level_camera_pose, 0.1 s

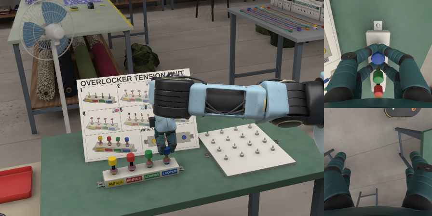R 829 490 1140, 0 100 0, -100 0 3, 112, tips 19 -66 131, 19 66 131, -19 66 131, -19 -66 131. L -24 680 1132, 0 100 0, 25 0 -97, 0, tips 19 6 131, 19 -6 131, -19 -6 131, -19 6 131. Base. Camera 770, -2 42 91, 100 5 0
R707623535500600500400500503112t500500500i500500500m500500500r500500500 L494670533500600500525500403000t500500500i500500500m500500500r500500500 B500500500

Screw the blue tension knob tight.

L494670533500600500566500425000t500501500i500502498m500501498r500498498
